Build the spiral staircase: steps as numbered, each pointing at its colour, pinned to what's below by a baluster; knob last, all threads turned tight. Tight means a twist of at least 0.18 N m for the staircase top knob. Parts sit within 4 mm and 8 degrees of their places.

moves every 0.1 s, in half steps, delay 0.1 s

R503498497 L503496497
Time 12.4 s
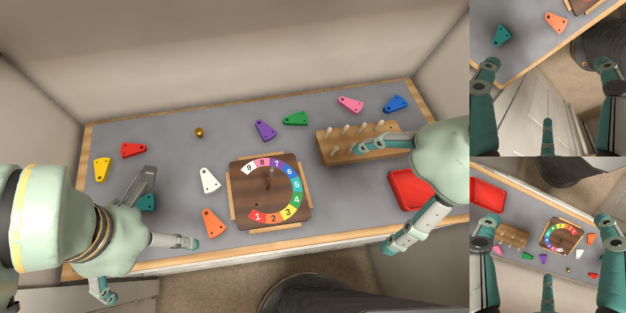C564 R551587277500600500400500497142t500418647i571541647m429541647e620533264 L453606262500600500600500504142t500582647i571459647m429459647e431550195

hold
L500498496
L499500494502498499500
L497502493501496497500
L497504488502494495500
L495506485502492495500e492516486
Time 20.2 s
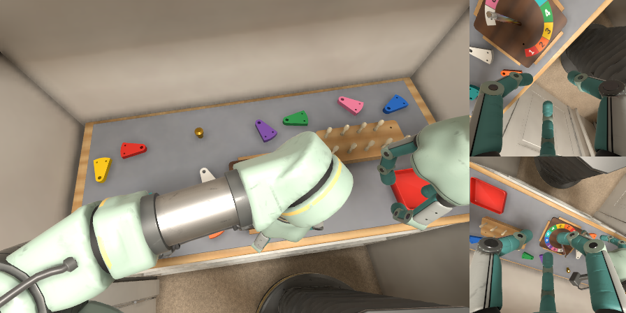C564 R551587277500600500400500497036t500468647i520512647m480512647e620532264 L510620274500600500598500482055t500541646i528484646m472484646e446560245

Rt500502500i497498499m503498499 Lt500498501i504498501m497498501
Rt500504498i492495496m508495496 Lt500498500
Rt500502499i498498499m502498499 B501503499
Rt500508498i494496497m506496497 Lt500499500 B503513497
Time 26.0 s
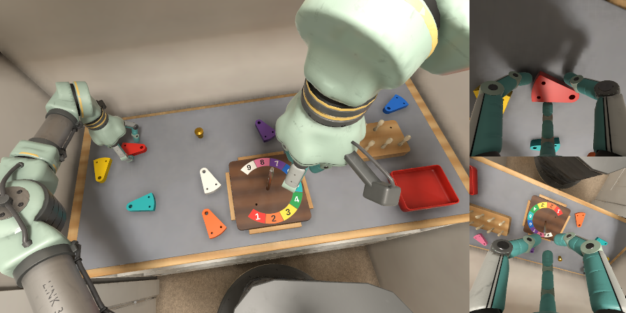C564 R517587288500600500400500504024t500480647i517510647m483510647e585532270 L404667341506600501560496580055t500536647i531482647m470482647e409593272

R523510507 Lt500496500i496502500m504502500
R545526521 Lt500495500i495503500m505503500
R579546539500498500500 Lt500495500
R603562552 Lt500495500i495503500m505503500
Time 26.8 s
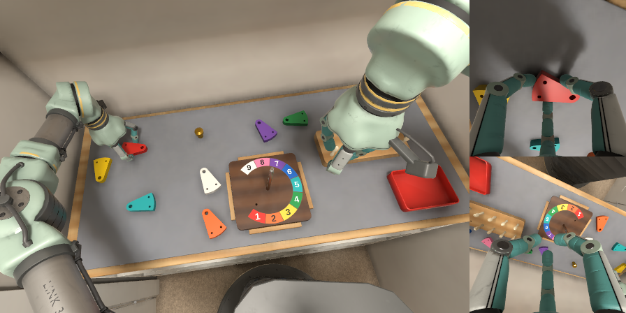C564 R539601300500600500400500502024t500480647i517510647m483510647e602540273 L404667341506600501560496580044t500530647i525486647m473485647e409593272

R633582565 L504472494t500487495i484508493m518510492
R633582565502498499500 L516450491500496500500
R630580564502496499500 L547432478500486500500m517511493
R628578563 L579430462500476500500
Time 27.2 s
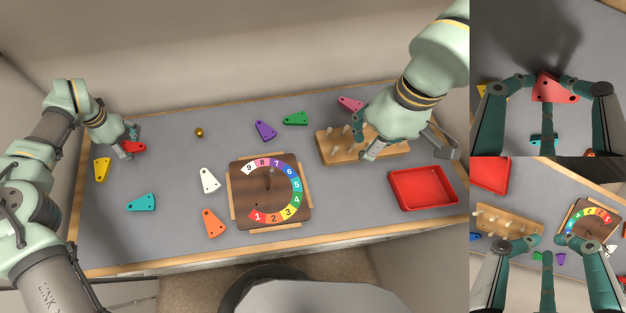C564 R559614311500600500400500501024t500480647i517510647m483510647e618550273 L405663341506600501559496581041t500528646i524487646m475485646e408592271

R625578562 L610432448500466500500i484507494
R628578563502498499500 L628436439500460500500
R629580566502496499500 L639438434500458500500e486460478
R632582567 L643438433498456501500e498462490
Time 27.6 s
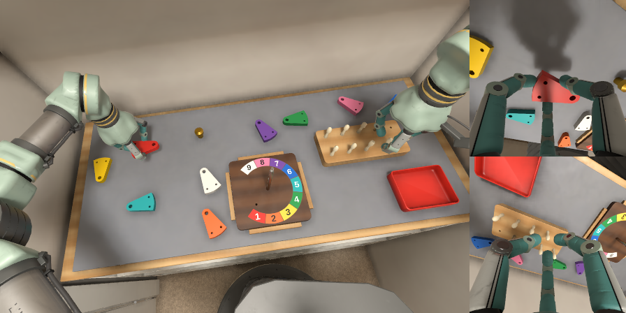C564 R579627321500600500400500499024t500480647i517510647m483510647e628559271 L421652333505600502544496590041t500528646i524487646m475485646e402585264

R629580566 L645438432498456501500e504470500
R624576560500498500500 L645438432497454499500e515476513
R604562549 L646438434499454498500e523474522
R578548537502498499500 L646438434499454498500
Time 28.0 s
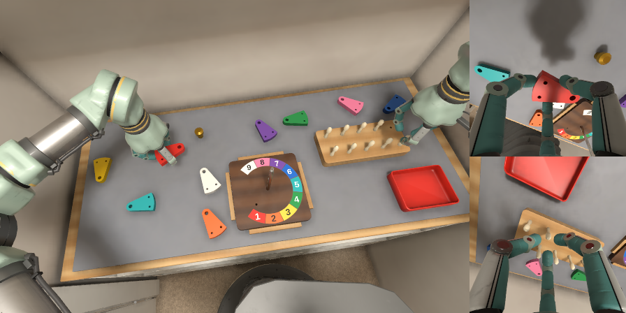C564 R600640332500600499400500497024t500480647i517510647m483510647e634568271 L444643323504600503521496598041t500528646i524487646m475485646e401580263

R548528522502498499500 L643438433500456500500
R524512509 L643438433500456500500
L643438433500454500500i484506494
L643438433499454498500
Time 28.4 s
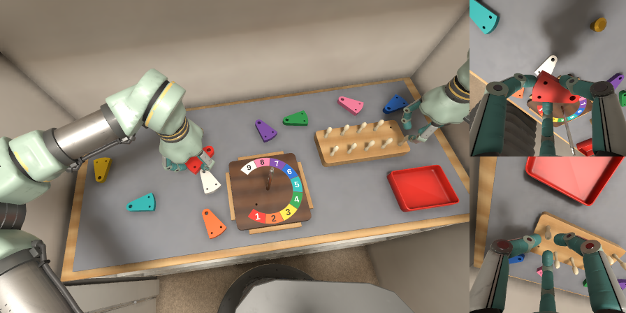C564 R608645336500600500400500496024t500480647i517510647m483510647e635573272 L467633313503600504497496600041t500528646i524487646m475485646e407575268

L643440433499454498500
L643440433499456498500
L639444434499456498500
L632452438499458498500
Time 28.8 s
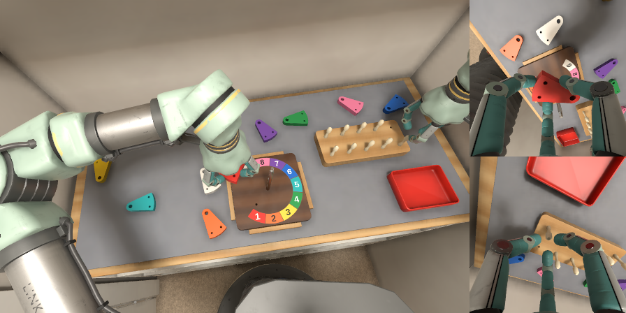C564 R608646336500600500400500496024t500480647i517510647m483510647e635573271 L490624302502600505472496596041t500528646i524486646m475485646e420569277

L601480452499468498500
L565510468501480497500
L530522484
L507518492
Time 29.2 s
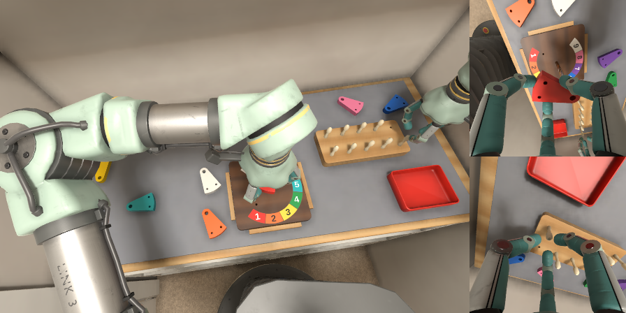C564 R608646336500600500400500496024t500480647i517510647m483510647e635573271 L506621295502600505456496590041t500528646i524486646m475485646e434566285

hold
hold
hold
L499498498i484505494m517511492
hold
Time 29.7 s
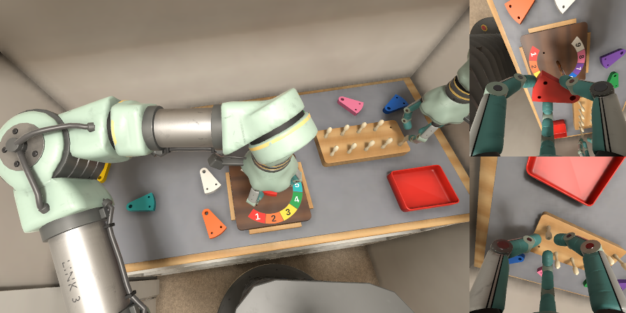C564 R608645336500600500400500496024t500480647i517510647m483510647e635573271 L506623295502600506456496589041t500528646i524486646m475485646e435568286

L499498498500498500500
R495496498 L496500500
hold
hold
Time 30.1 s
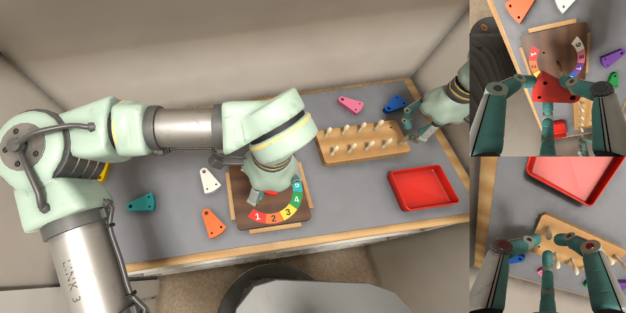C564 R608646336500600500400500496024t500480647i517510647m483510647e635573271 L506623295502600506455496589041t500528646i524486646m474485646e435568286

hold
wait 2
R498500496 L497500499
R498504496 L497504499
R498508495 L496506500
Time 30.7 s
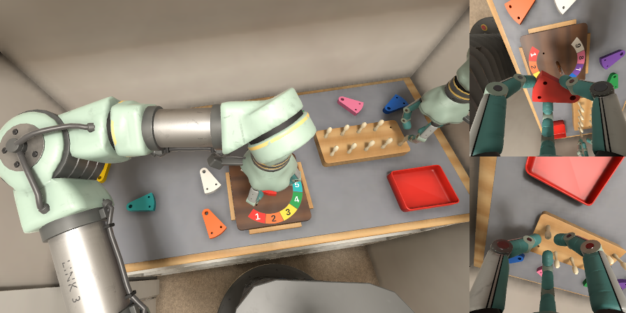C564 R607645336500600500400500496024t500480647i517510647m483510647e635573272 L506623295502600506455496589041t500528646i524486646m474485646e435568286

R498510495 L496508500
R498512495 L497510499499500498500
R498512496 L497510499
R498512496 L499510498
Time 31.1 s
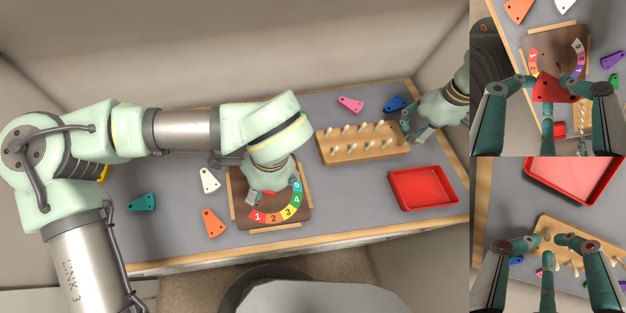C564 R607647336500600500400500496024t500480647i517510647m483510647e635574272 L506625295502600505455496589041t500528646i524486646m474485646e434569286

R499512498 L499510498
R499512498 L499510498
R499510498 L499510498
R499510498 L498510496
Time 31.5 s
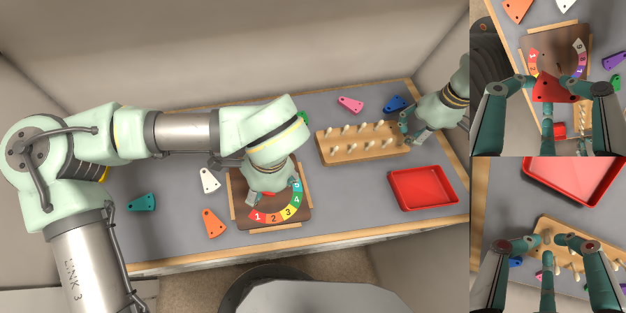C564 R607650336500600500400500496024t500480647i517510647m483510647e635575272 L506627295503600505455497589041t500528646i524486646m474485646e434571286

R498510496 L498510496i485506495
R498512496 L498510496
R498512496 L499510498
L499508498
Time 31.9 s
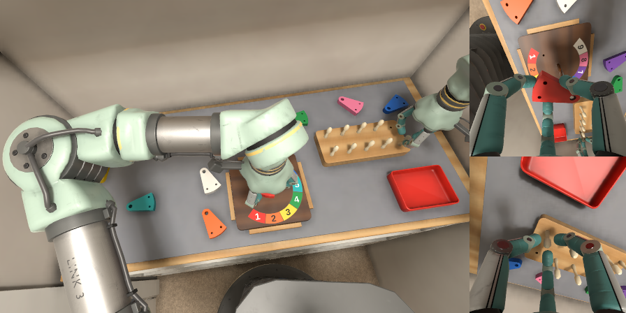C564 R607652336500600500400500496024t500480647i517510647m483510647e635577272 L506629295503600505455497589041t500528646i524486646m474485646e434572286

hold
hold
R499498498
hold
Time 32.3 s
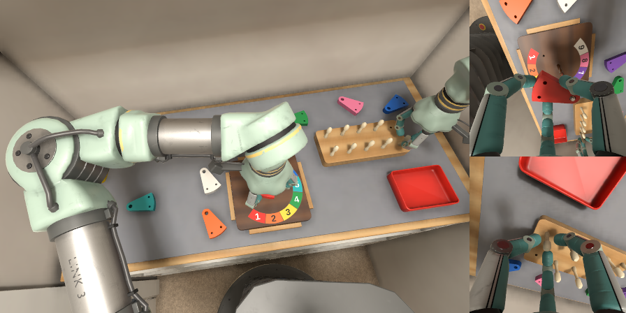C564 R607653336500600500400500496024t500480647i517510647m483510647e635577272 L506630295503600505455497589041t500528646i524486646m475485646e434573286

hold
L499520498
L499542498
L499568498
L497582499
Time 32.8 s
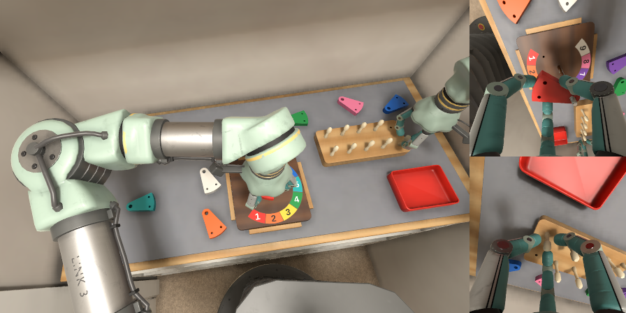C564 R607653335500600500400500496024t500480647i517510647m483510647e635577272 L506634295503600505455497589041t500528646i524486646m475485646e434575287

L497590499
L499592498
L499592498
L499590498
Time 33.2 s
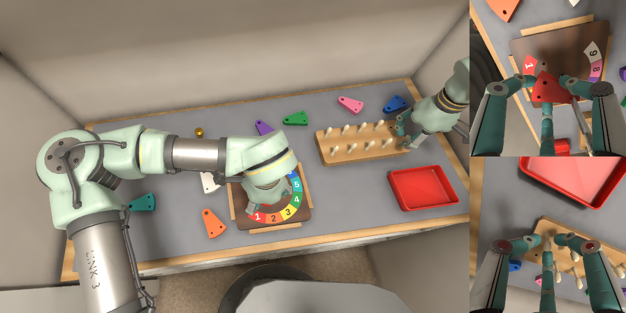C564 R607653336500600500400500496024t500480647i517510647m483510647e635578272 L506649295503600505455497589041t500528646i524486646m475485646e434584288

L499578498
L499562498
L499538498
hold
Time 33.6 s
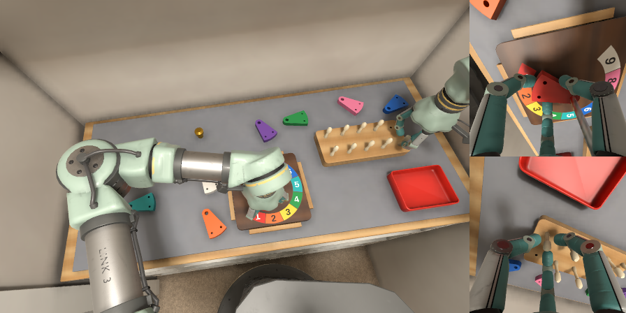C564 R607653336500600500400500496024t500480647i517510647m483510647e635577272 L506661295503600505455497589041t500528646i524486646m475485646e434593289

hold
Lt499489496i485505494
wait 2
Rt500505500i496498500m504498500 Lt500495499i492503498m509506497
Lt500499500i500500501m501500500
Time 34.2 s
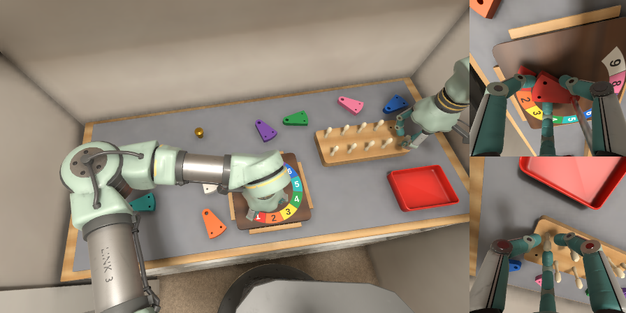C564 R607653336500600500400500496024t500480647i517510647m483510647e635577272 L506663295503600505455497589041t500528646i524486646m474485646e434595289

Rt500505500i495498500m505498500 Lt500501500i501499500m499499500
Rt500505500i495497500m505497500 Lt500502500i502499500m498499500
Rt500505500i495497500m505497500 Lt500504499i503498499m497499499
Rt500505500i495497500m505497500 Lt500505500i505497500m497498500
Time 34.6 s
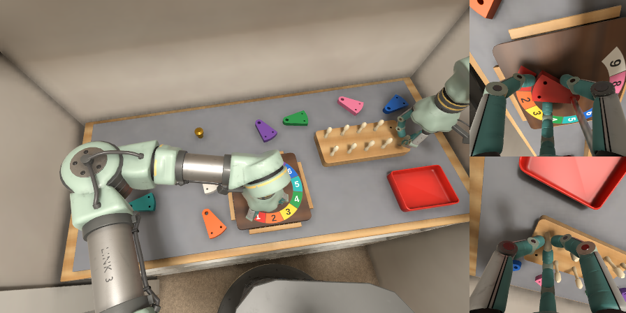C564 R607653336500600500400500496011t500487647i512507647m488507647e635577272 L506663295503600505455497589046t500530646i526485647m472483647e434595289

Rt500502499i497498498m503498498 Lm497499500
Rt500507496i491495494m509495494
Rt500511493i485491490m515491490
Rt500513492i484491489m516490489 Lt500501500i501500500
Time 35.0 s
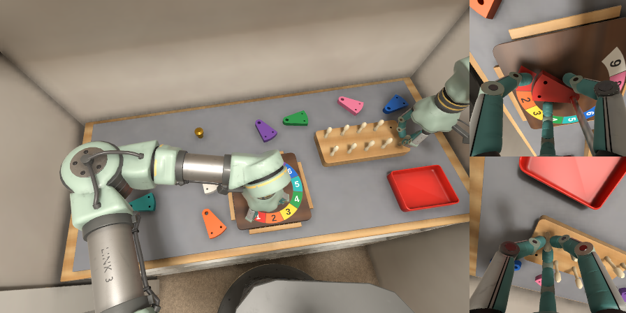C564 R607653336500600500400500496008t500488647i510506647m490506647e635577272 L506663295503600505455497589054t500535646i530482647m469482646e434595289

Rt500512493i484491490m516491490
Rt500512494
L499486498
L497464497
L477446488
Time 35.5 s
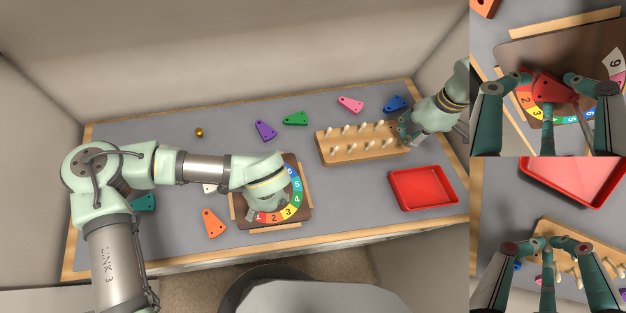C564 R607653336500600500400500496007t500489646i510506646m490506646e635577272 L506662295503600505455497589055t500535646i531482647m469482646e434595289

L443440476e447454471
L410450486498500501500
L389466522
R497484497 L396482571496500502500
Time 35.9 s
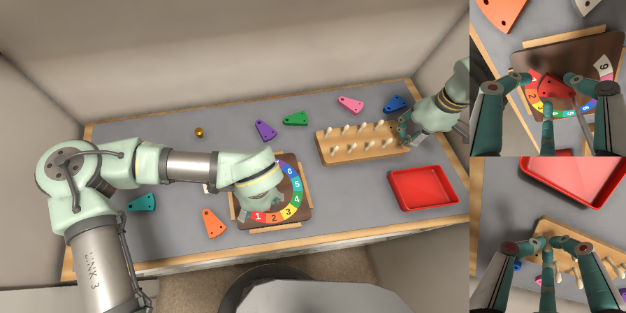C564 R607653336500600500400500496007t500489646i510506646m490506646e635578272 L499654293503600505455497589055t500535646i531482647m469482646e427588285

R499462498 L416494615
R499440498 L437500641495500504500
R499424498 L449502653
R488412492 L455502652497500503500
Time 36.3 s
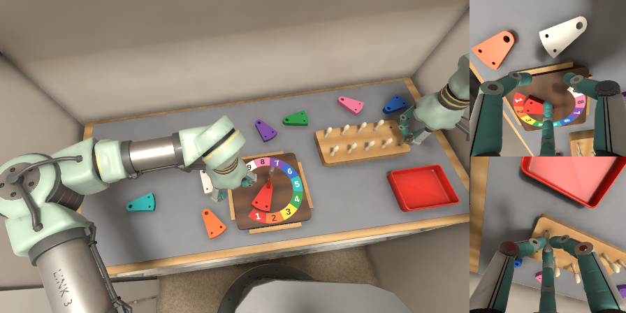C564 R607649336500600500400500496007t500489646i510506646m490506646e635575272 L485653308502600503455498589055t500535646i531482647m469482646e419586280

R469406485500498500500 L457502647497500503500
R439408473500494500500 L464502628
R405416460500490500500 L471500601
R377428448500488500500e460448509 L482500566
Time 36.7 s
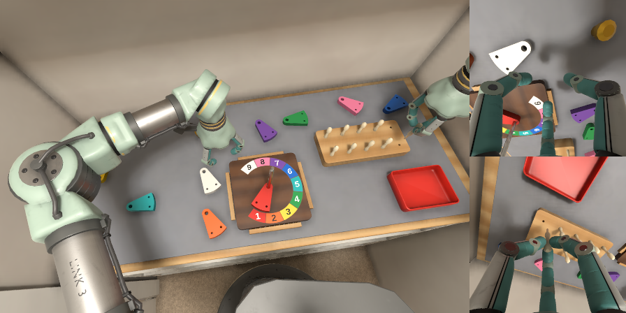C564 R603635334500600500400500495007t500489646i510506646m490506646e634567270 L478653332501600500455500589055t500535646i531482647m469482646e426585284

R360436443500486500500e447450518
R351442438500486500500
R346446438500486500500 L498498501
R346450436500486500500 L499498498500500500500
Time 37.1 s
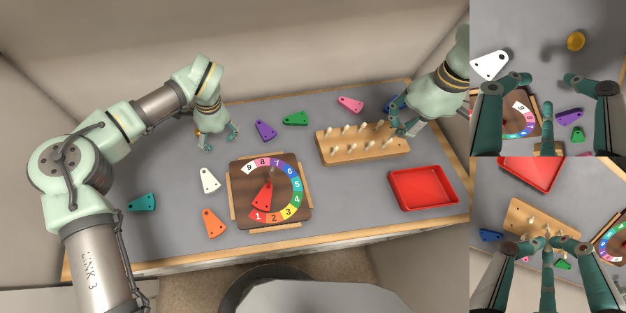C564 R583625326500600500401500488007t500489646i510506646m490506646e628559271 L475654341500600500455500589055t500535646i531482647m469482646e430585286

R344458437500486500500
R343466435498484501500
R341476436498484501500
R341486436498484501500
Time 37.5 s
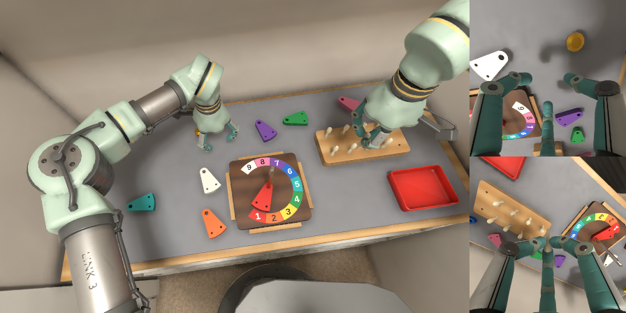C564 R558618317501600501402501480007t500489646i510506646m490506646e615553276 L475654341500600500455500589055t500535646i531482647m469482646e430585287

R341496436500486500500
R343504435501486502500
R343510435501486502500
R351520438501486502500
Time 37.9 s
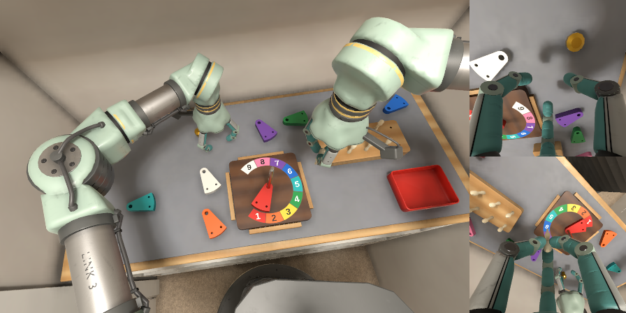C564 R532617307501600500404501472007t500489646i510506646m490506646e597551281 L475654341500600500455500589055t500535646i531482647m469482646e430585287

R362536442501486502500
R383556450498488501500
R410576462
R442590474501494502500
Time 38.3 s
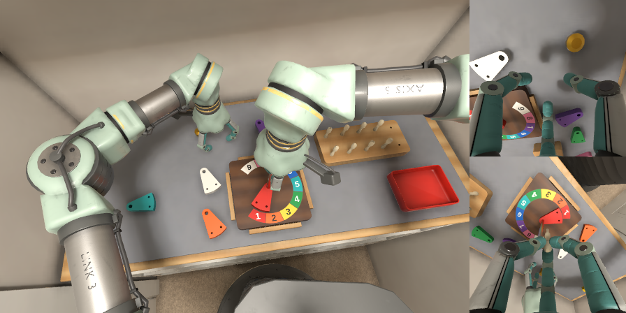C564 R509622298501600500406501465007t500489646i510506646m490506646e577554284 L475654341500600500455500589055t500535646i531482647m469482646e430585287

R471600485
R490596492501498502500
R498584496
R501560497
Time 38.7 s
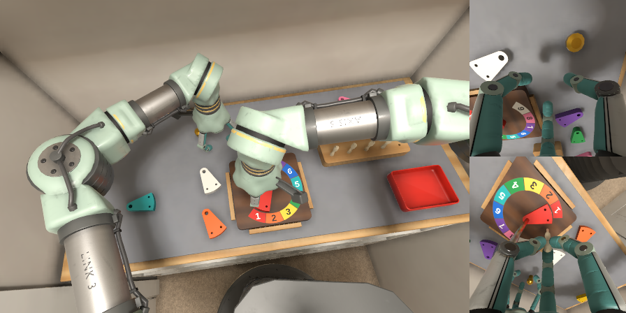C564 R501637295500600500407500463007t500489646i510506646m490506646e570563287 L475654341500600500455500589055t500535646i531482647m469482646e430585287

hold
hold
hold
hold
